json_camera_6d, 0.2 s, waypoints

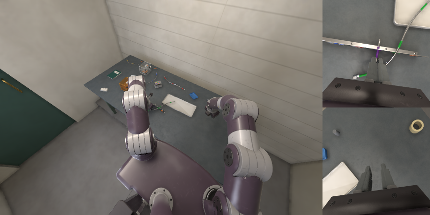R 395 58 855, 33 37 87, 47 74 -49, 26. L -94 -1 1050, 23 26 94, 80 50 -33, 4. Base. Camera 906, 0 -56 -83
{"right": {"position": [0.395, 0.058, 0.855], "rotation": [0.819, -0.570, -0.071, 0.470, 0.736, -0.487], "gripper": 0.026}, "left": {"position": [-0.094, -0.001, 1.050], "rotation": [0.555, -0.826, 0.096, 0.801, 0.500, -0.331], "gripper": 0.004}, "base": [0.000, 0.000, 0.000]}

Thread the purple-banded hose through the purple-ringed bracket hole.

{"right": {"position": [0.395, 0.058, 0.855], "rotation": [0.819, -0.570, -0.070, 0.470, 0.736, -0.487], "gripper": 0.026}, "left": {"position": [-0.090, -0.005, 1.052], "rotation": [0.555, -0.827, 0.095, 0.801, 0.500, -0.330], "gripper": 0.000}, "base": [0.000, 0.000, 0.000]}
